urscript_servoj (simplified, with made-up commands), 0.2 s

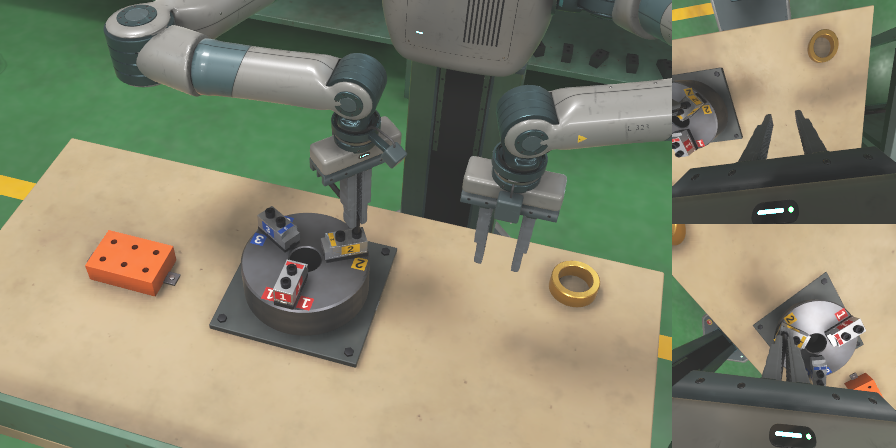R joints 91 28 -85 118 -87 94 44, 501 -74 158, 0 0 -100, 72 -69 0, 8. L joints 108 36 -103 113 103 -83 -106, 548 156 193, 0 0 -100, 0 100 0, 42. Torso joints 725. Base. Camera 1361 171 1137, -63 -20 -75, -30 95 -1
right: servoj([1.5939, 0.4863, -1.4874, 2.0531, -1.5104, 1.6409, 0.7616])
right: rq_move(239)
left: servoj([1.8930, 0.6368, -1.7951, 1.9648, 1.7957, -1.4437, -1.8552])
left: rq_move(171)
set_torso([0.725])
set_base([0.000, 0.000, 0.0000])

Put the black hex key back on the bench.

right: servoj([1.5961, 0.4858, -1.4840, 2.0512, -1.5057, 1.6444, 0.7258])
right: rq_move(255)
set_base([0.000, 0.000, -0.0002])
